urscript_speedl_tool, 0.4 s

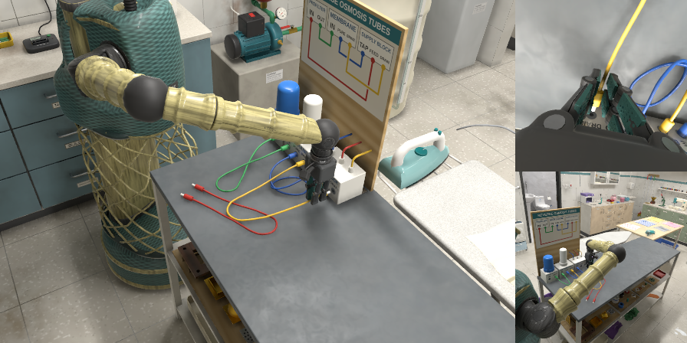R 186 1068 1104, -1 100 0, -50 0 87, 14. Camera 1122, 0 66 75, 100 -1 0

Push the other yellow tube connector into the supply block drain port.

speedl(in_tool([-0.025, 0.000, 0.005, 0.00, 0.00, 0.00]), a=5)
rq_move(255)
